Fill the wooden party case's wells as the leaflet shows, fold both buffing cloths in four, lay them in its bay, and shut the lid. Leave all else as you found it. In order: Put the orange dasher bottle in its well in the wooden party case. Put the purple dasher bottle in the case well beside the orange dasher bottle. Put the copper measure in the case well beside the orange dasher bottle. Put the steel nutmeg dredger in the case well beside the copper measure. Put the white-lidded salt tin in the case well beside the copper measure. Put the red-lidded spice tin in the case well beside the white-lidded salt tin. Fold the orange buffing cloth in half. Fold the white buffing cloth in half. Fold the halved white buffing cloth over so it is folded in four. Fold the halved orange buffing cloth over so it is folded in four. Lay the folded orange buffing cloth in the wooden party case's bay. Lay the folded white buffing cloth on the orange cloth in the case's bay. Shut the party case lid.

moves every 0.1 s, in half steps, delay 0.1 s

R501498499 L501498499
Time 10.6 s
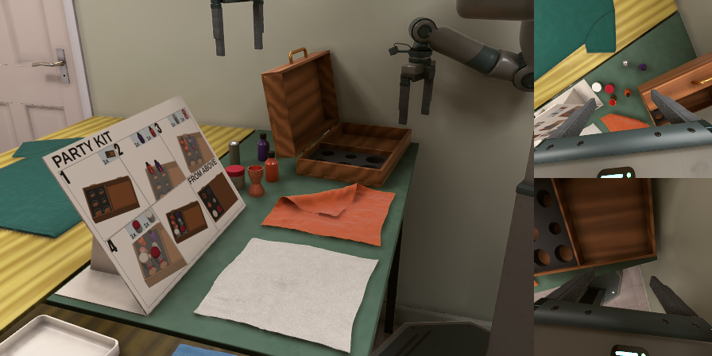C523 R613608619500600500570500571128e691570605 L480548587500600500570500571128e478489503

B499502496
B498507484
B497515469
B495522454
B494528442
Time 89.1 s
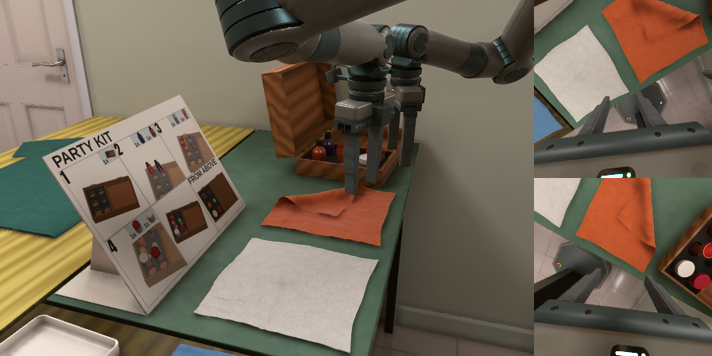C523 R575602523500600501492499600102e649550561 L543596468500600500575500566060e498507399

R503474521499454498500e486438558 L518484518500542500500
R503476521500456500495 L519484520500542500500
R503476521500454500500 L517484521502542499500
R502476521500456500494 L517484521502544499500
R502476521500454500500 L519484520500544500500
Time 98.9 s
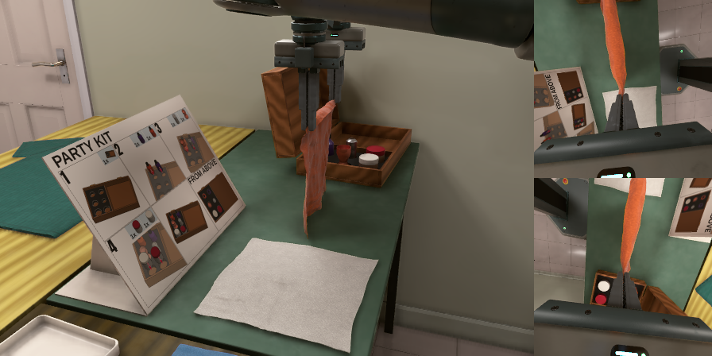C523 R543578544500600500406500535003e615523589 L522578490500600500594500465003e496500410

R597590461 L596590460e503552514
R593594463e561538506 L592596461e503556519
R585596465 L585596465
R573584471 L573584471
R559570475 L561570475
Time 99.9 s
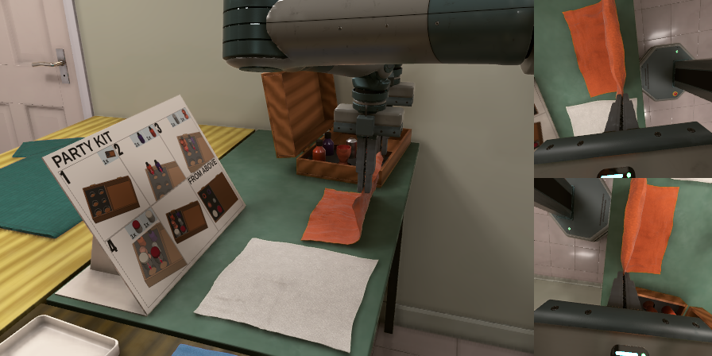C523 R568605535500600500406500534003e632533590 L547605480500600500594500465003e497516415

hold
L501498497
hold
R497500499499500498500 L497500499499500498500
R479510503497500490500 L481510503497500490500
R456524510493502481500 L464524509493500481500
R435542516490502471500 L444542514490500471500
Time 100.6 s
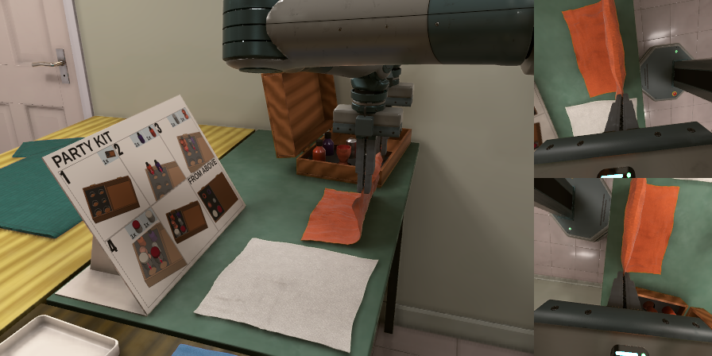C523 R566606536503600499406503534003e628534590 L546606481503600499593497465003e497518413

R421554521488502466500 L433556517488500466500
R419566522488500466500 L429566519487500464500
R424570522489500468500 L433572517489500468500
R432570520490500471500 L441574516490500471500
R440568518492500475500 L449570514492500475500
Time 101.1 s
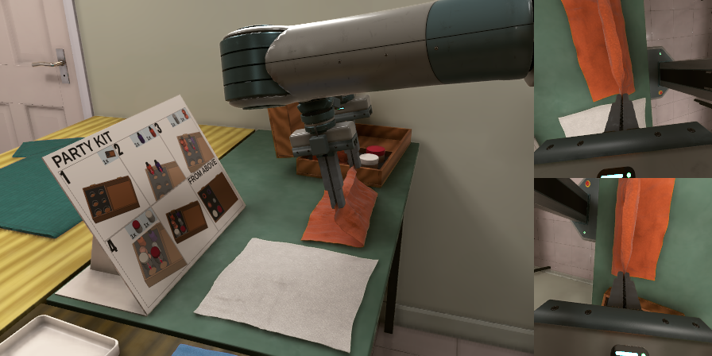C523 R550619541527596490410529534003e607543582 L532619485527596490590471466003e498532412

R447562515496500482500 L455564513493500481500
R455558513497500488500 L459556511497500488500
R461552512498500492500 L463552511496500493500
R468546511499500494500 L469546509497500495500
R477532507e463510474 L478532506e520520528
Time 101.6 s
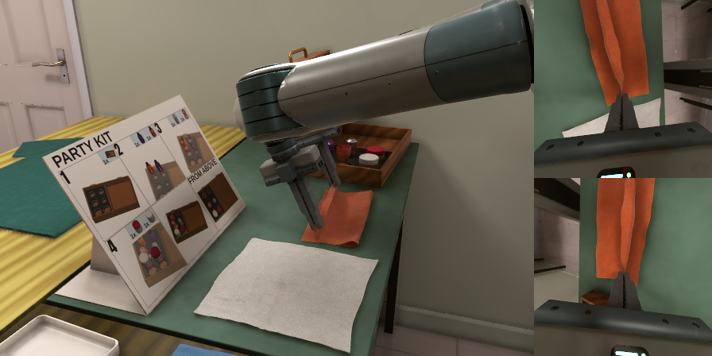C523 R540632544539591485415541532003e593549573 L522632488539591485585459468003e504543418

hold
hold
hold
hold
hold
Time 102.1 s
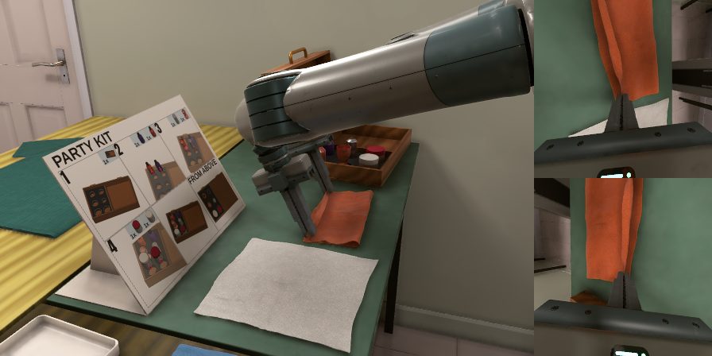C523 R537635545539591485415542532003e591549571 L520635489540591485585458468003e505543420

hold
hold
R500498500 L502498499
hold
hold
hold
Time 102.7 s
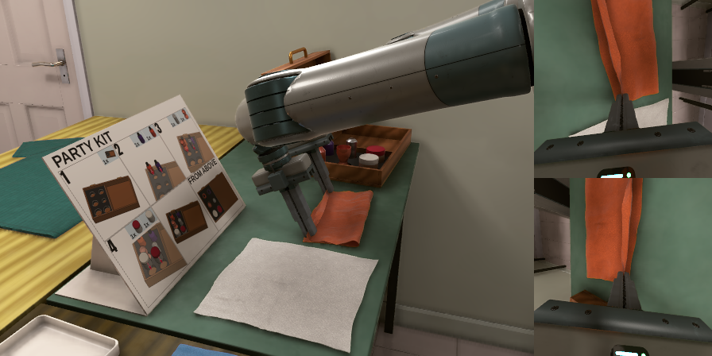C523 R537635545540591485415542532003e591549571 L520635489540591485585458468003e505543420

hold
R501494497500500500517 L499496498500500500517
R501492497 L499494498
R501490497 L499492498
R499490498 L499490498
R499490498 L499488498
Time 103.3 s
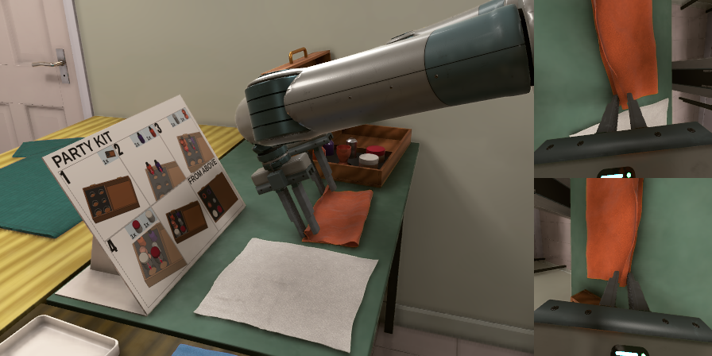C523 R537634545540591485415542532020e591549571 L520634489540591485585458468020e505543420

R497486499500500500504 L499484498500500500504
R496468500 L495468498
R492450497500500500505 L494452496501500502505
R494442478502500504500 L491442478502500504500
R499446452504500507504 L497448453504500507504
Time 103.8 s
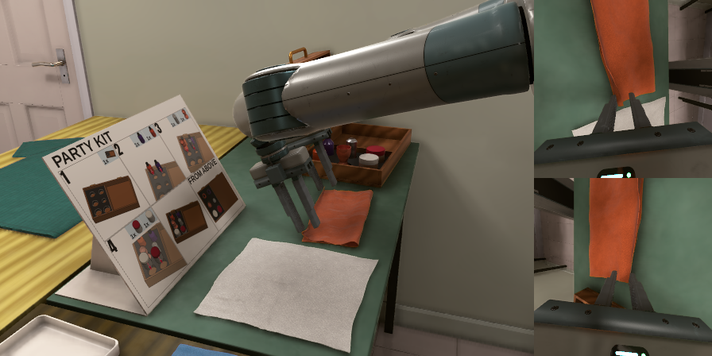C523 R536629545539591485415542532029e590546572 L519629489539591485585458468029e503539418

R507464419503500512500 L501464420505500511500e457462412
R514480393504500513504 L508482394506500513504e456466392
R520492377505500515500 L511492377507500514500
R520498372506500517504 L513498371505500515504
R519498370506500517500 L513498371505500515500
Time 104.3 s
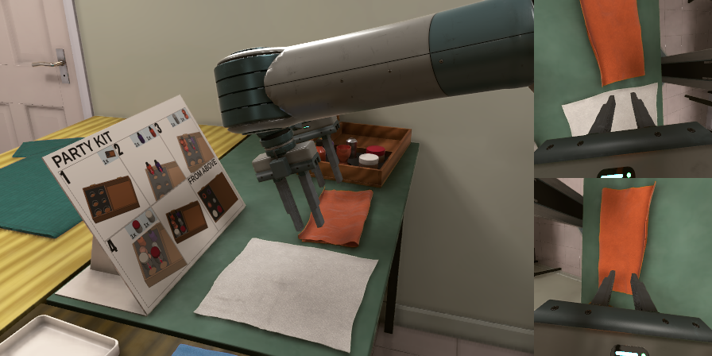C523 R538623527531594489412533534041e591547573 L519623471531595489588467466041e494532395

R520498372505500515505 L515498372505500515505
R522498371505500515500 L515498372505500515500
R522498371506500517504 L513498371506500517504e495478376
R522498371504500518500 L514498373506500517500e501478379
R520498372504500518504 L514498373506500517504
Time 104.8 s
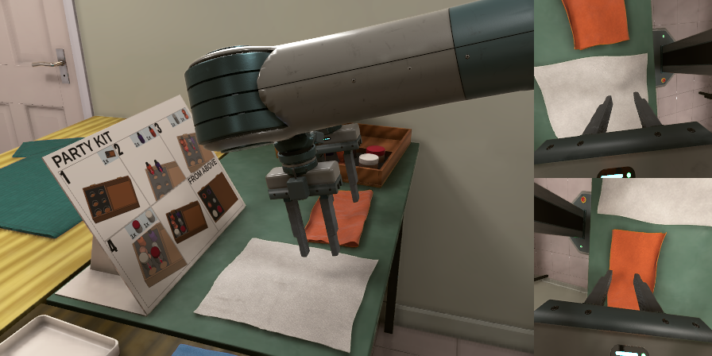C523 R541623501519598494408520535049e585553566 L522623445518598493592480465050e492527369

R521498374503500516500e446528440 L515498372505500515500
R521498374506500517504 L514498373505500515504
R521496374506500517500 L514498373505502515500
R520496377506500517500 L514498378505502515500
R517496394504500513500 L513498394504500513500
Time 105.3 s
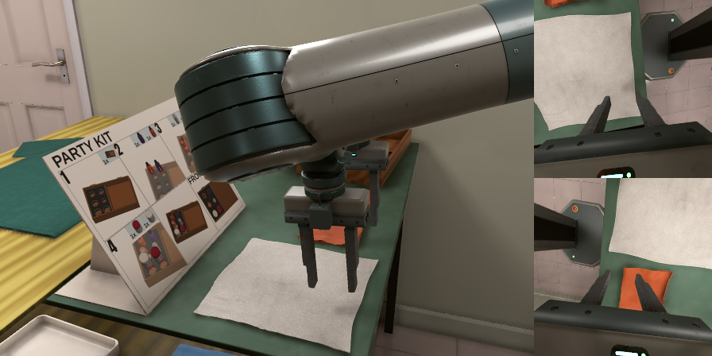C523 R545623474506600498407507535057e573559551 L524623418507600498593493464058e497525341

R514498415503500512500 L512498416503500512500
R510498448 L508498449
R506498477500500504503 L506498477500500504503
hold
L501498502
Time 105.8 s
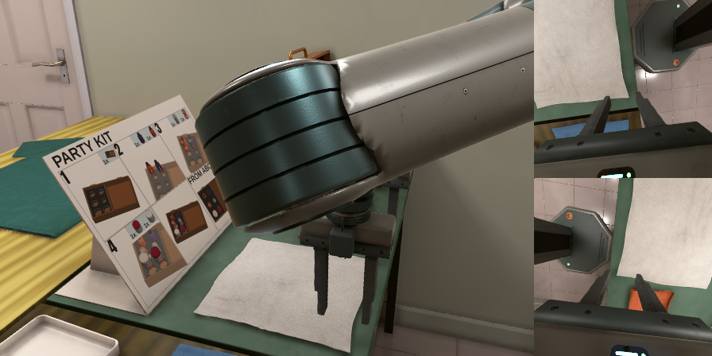C523 R547623460500600500407500535060e568562542 L526623404500600501593500464061e502525328

hold
hold
hold
hold
hold
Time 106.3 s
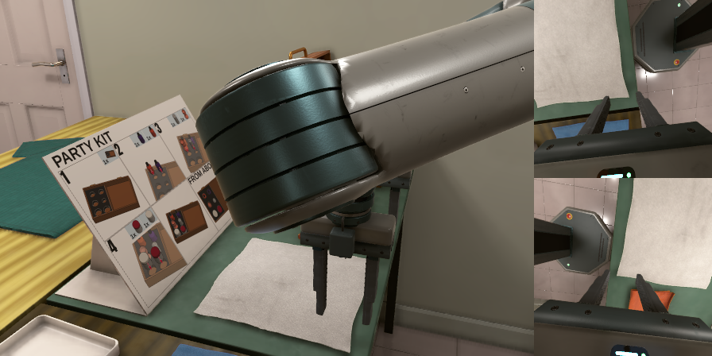C523 R547623460500600500406500535060e568562542 L525623404500600501593500464061e502525328

hold
hold
R503500501
R504500503 L504498503
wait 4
R502518499500500500488 L504518503500500500488e496506511
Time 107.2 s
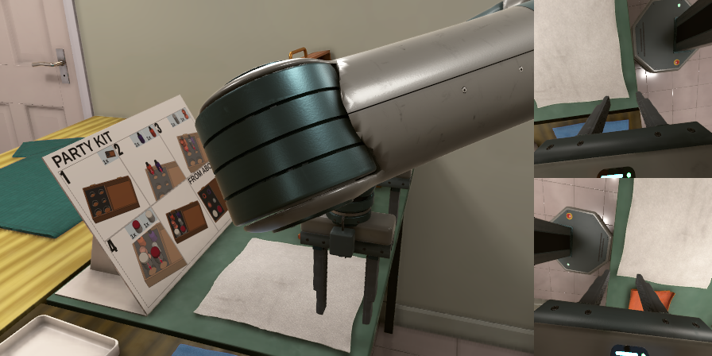C523 R547623460500600500406500535060e568563542 L526623405500600501593500464061e502525329

R502540499500502500479 L503538505500500500479
R502556499 L503556505
R500560500 L501558506498502501500
R500552500 L502552504
R502544499 L502542504
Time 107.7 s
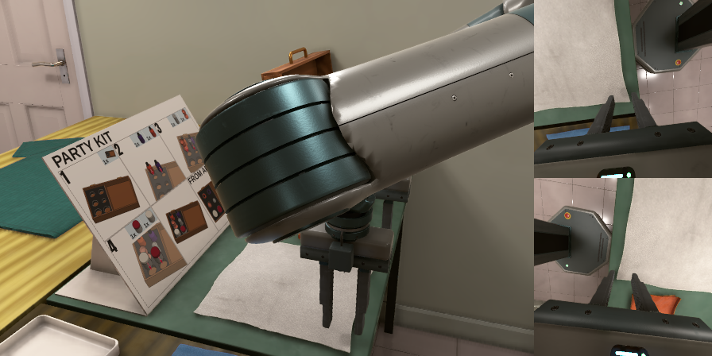C523 R547632460500600500407500536039e571567541 L525632405500600500593500464040e501531332

R503532501 L503532501500500500500
R503522501 L503522501
R503512501
hold
hold
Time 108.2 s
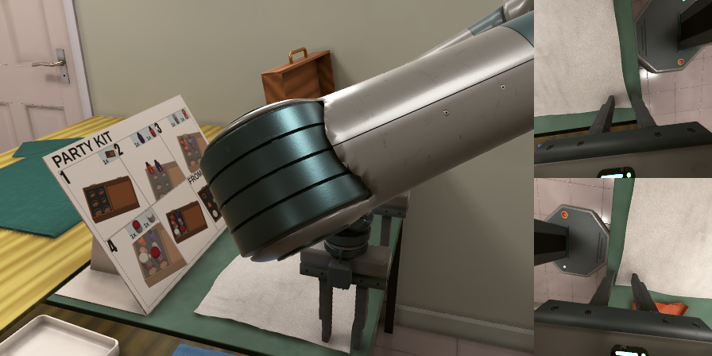C523 R547637460500600500407500536039e572569541 L525637406500600500593500464040e502534333

R501504502499500498489 L500504500500500500489
R498504501499500498478 L498504501500500500478
R496504502 L498504501
R497504504500500500491 L498504501499500498491
R497504504 L496504502
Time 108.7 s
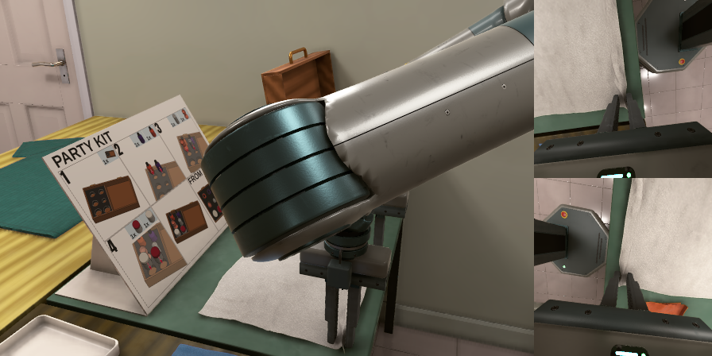C523 R546637460500600500407500536008e572569541 L525637406499600500593501464008e502534333

R497504504500500500495 L496504502499500498495
R495504504 L495504503
R495504504
L496504502
hold
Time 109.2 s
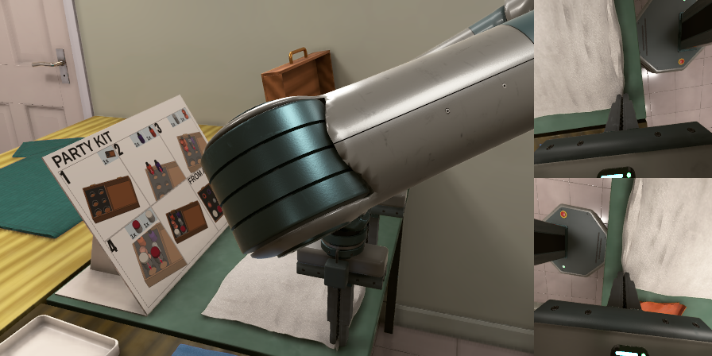C523 R546637460500600500407500536003e572569541 L524637406500600500593500463003e501533333

R499504503
hold
hold
R494478505 L493478504
R484448508 L481450507
R465416515 L465416515e490442498
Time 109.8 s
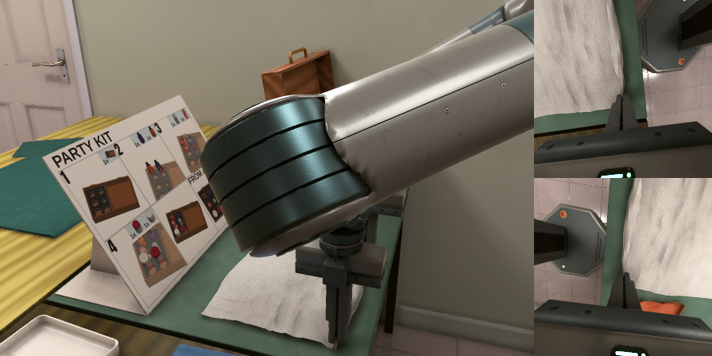C523 R544635461500600500407500536003e571567541 L523635407500600500593500464003e501532333

R451398522 L451398522e487424500
R434398528 L435398527
R425406532 L422406532
R426424530 L426422530
R439440525 L437440526
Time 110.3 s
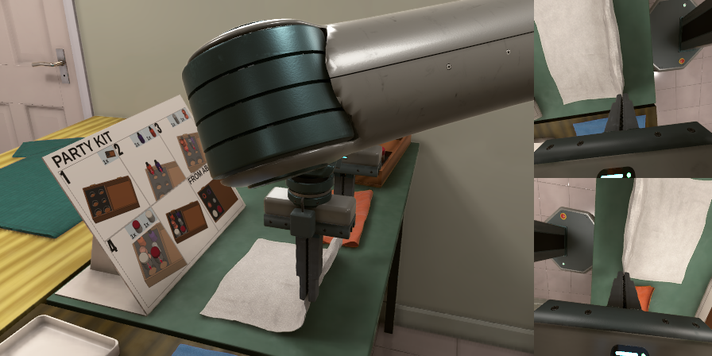C523 R530615466500600500407500536003e564554544 L509616412500600500593499463003e499517334

R461462517 L461462517
L484480508
hold
hold
hold
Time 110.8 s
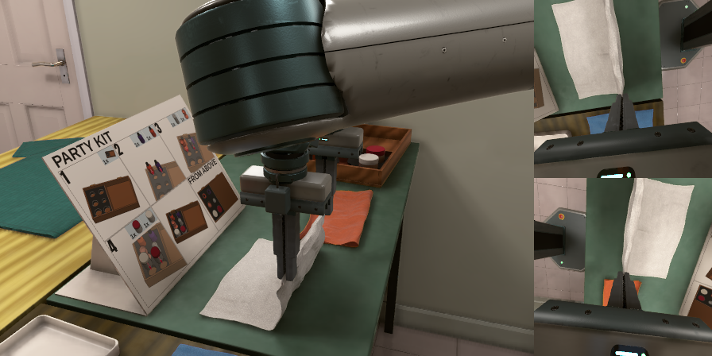C523 R525611468500600500407500536003e563550544 L504611414500600500593500464003e498514334

hold
hold
hold
R485500510496500491500 L484500508496500493500
R464500518492500484500 L461502517495500485500
R438508528489500474500 L438508528490500476500
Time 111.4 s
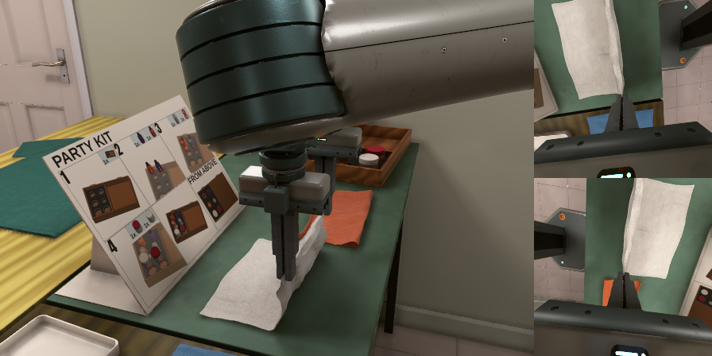C523 R522611470506600498407506536003e562550544 L500611415505600498593494464003e498514336

R425516534488500470500 L425516534488500470500e473506578
R424530535488500470500 L425528534487500469500
R425540534489502472500 L427540533489500472500
R433552531490500476500 L433550531490500476500
R435558527491500478500 L436556529491500478500
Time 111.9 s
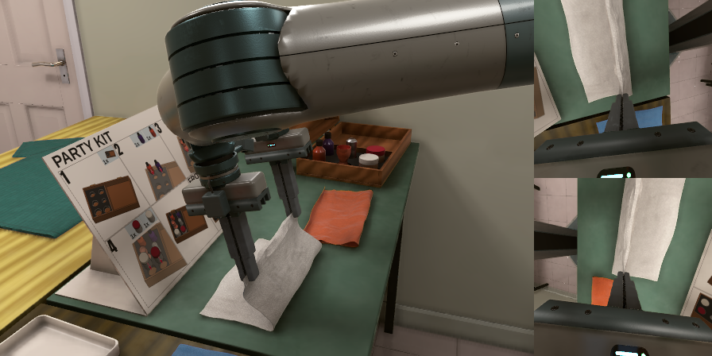C523 R507618476526596490411528535003e557549536 L486618421525596490590473465003e493519353

R443558525493500481500 L443556525493500481500
R451556522495500485500 L451554522492500484500
R459552520497500488500 L460550518495500489500
R466548517498500492500 L465546515496500493500
R469544515499500494500 L470544512497500495500
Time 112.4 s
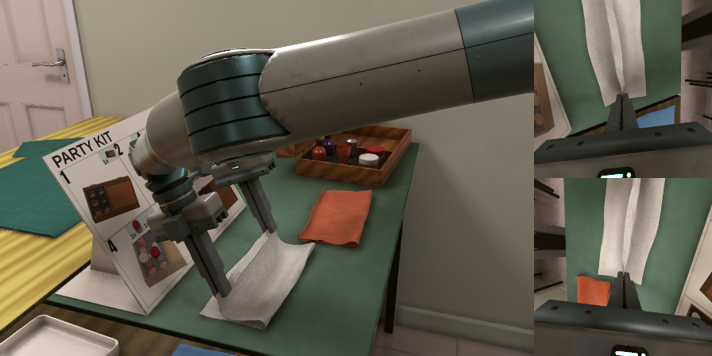C523 R496629481538591485415541533003e550551519 L475629426537592486585460466003e492530370

R475540512498500496500 L472540511497500495500
R484528508 L484528508
L494514505
hold
hold
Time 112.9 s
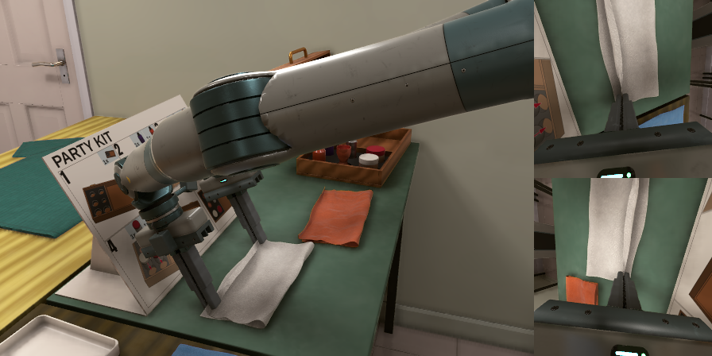C523 R492635482539591484416542533003e547551509 L471635428540591485584458467003e493536378

hold
hold
hold
hold
R509496500
hold
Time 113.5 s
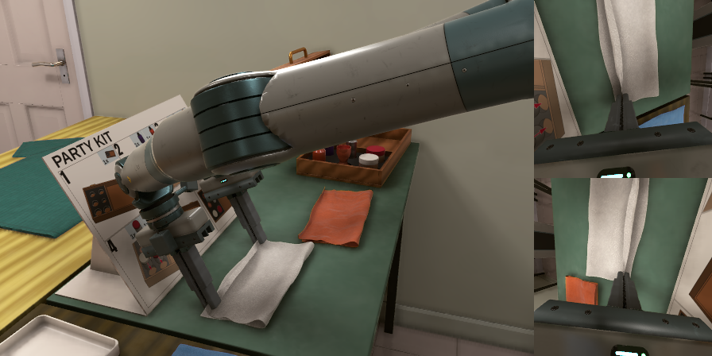C523 R492635482539591484416542533003e547551509 L471635428540591485584458467003e493536378

hold
hold
hold
hold
R504496500500500500517 L503496501500500500517
R503494501 L501494502
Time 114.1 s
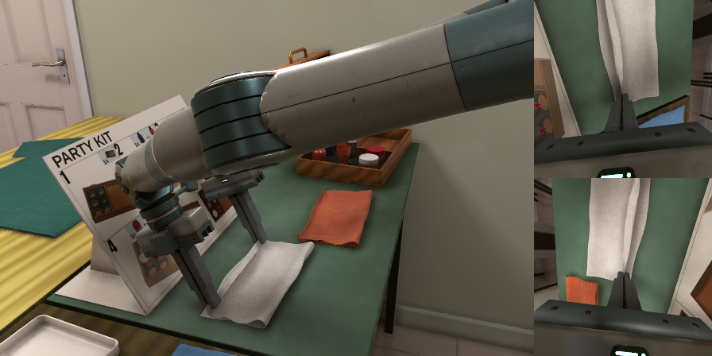C523 R492635482539591484416542533010e547551509 L471635428540591485584458467013e493536378

R503492501 L501492502e500494513
R503490501 L501490502
R503488501 L500488500
R504482503500500500504 L501484502500500500504
R499466503 L496466502
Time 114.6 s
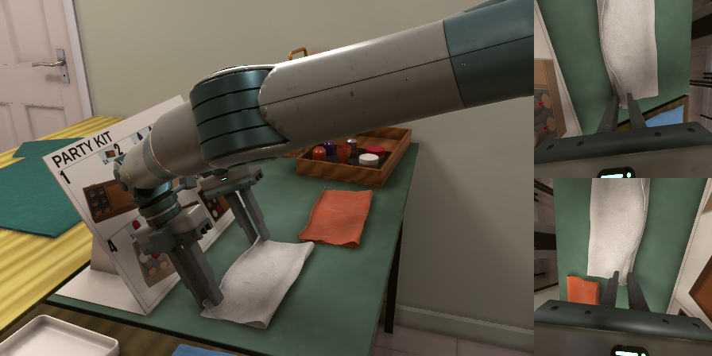C523 R492633482539591484416542533024e547550509 L471633428540591485584458467024e493534378

R497448504500500500503 L495448503498498501503
R502442504503506501500 L499442503499492503500
R513448505504514503500e505482551 L505450502498484505500
R526466503506526504500 L513466498497474508500
R535478503509534505504 L513478498495464512504
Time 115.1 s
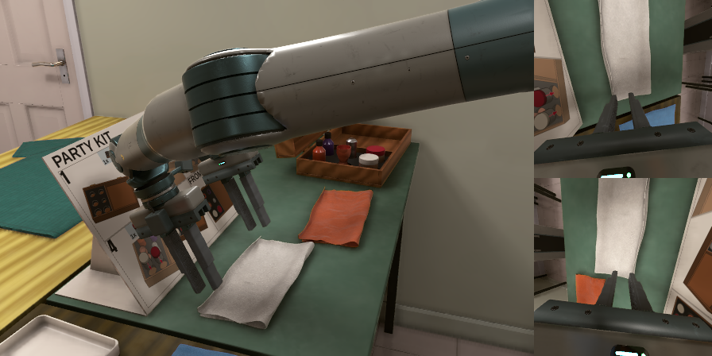C523 R492624483537591484418540540027e548547519 L470624428538591487588459474027e491528374

R541488502512540505500 L513488500495458512500
R545492500512542505500 L515492499495456512500e499484467
R547494499512542505500 L516494497495456512500
R547496501511542504504 L518494496495456512504
R547496501511542504500 L518494496495456512500
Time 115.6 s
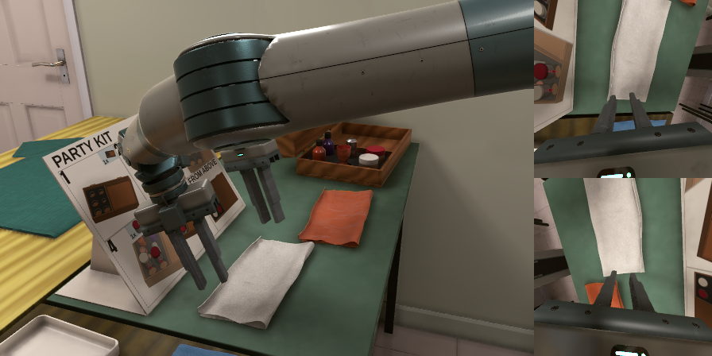C523 R501623483528594483432532565035e557550535 L473623427533594494594467504035e491524365

R547496501511542504500 L518496496495456512500
R546496502512542505500 L518494496495456512500
R546496502512542505504 L518494496495456513504
R546496504512542505500 L518494496495456513500e504484471
R546496504512542505500 L518496496495456513500e502482477
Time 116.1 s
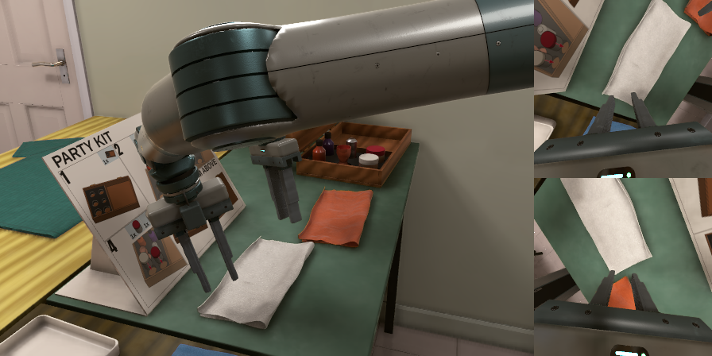C523 R511622483518597484456522587039e565554545 L476622426524597500590478538039e492521356

R546496502512542505500 L518496496495456512500
R546496502512542505504 L517496494495456512504
R546494502512542505500e529506528 L517494494495456512500
R546494504512542505500 L517494494495456512500
R546496504512542505500 L519494493495458512500
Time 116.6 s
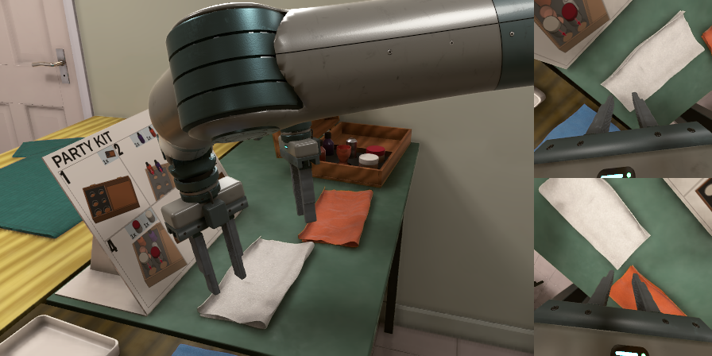C523 R519621484510599488481513597043e572556552 L479622425516599503577486563043e493517351

R546496504512542505504 L519494493495458512504
R545496505512542505500 L518494491495456512500
R546494504512542505500 L517494494495456513500
R546496504512542505500 L517494494495456513500
R546496504512540505503 L517496494495458512503e498488505
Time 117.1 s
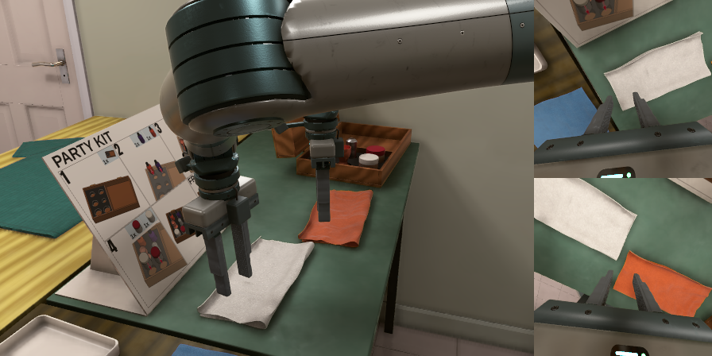C523 R528621485503600495512505599047e578559556 L482621424506600502554495584047e494514348

R539496503511534504500 L514496493494462510500e498490505
R533496504508528503500 L513496494495470509500
R521498503505518502500 L509496496496480506500
hold
hold
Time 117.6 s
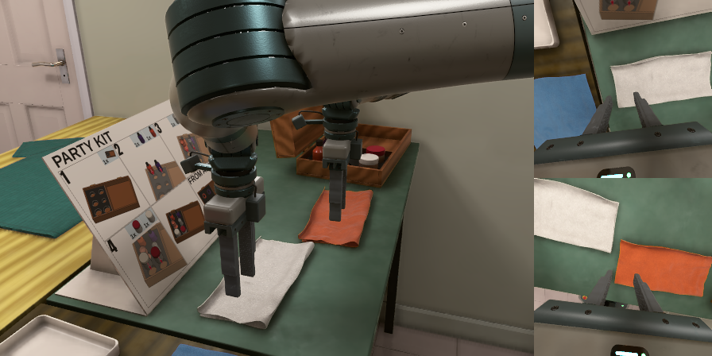C523 R534620485500600500530500595050e580561556 L484620423500600500536500593050e494513348

hold
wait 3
R500498500
hold
hold
hold
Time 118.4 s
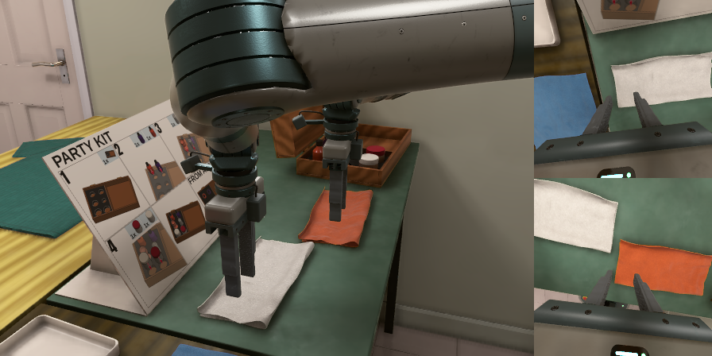C523 R534620485500600500530500595050e580561556 L484620423500600500536500593050e494513348

hold
R496520500500500500497 L497520499502502499497
R489544501502502499500 L493544499
R485566501504502498495 L488566499504502498497
R482570500 L487572500
R488564499 L489564501e499538516
